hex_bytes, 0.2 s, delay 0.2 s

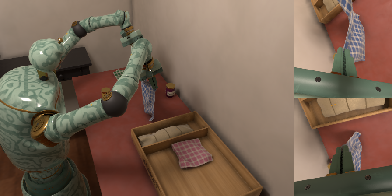R 31 638 947, 28 96 10, -90 29 -33, 2. L -44 589 1167, 42 83 -35, -80 53 29, 2. Base. Camera 906, 0 60 80, 100 1 0

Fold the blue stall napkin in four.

8056C17AA87590D809F947327A484685783C684F93800800800
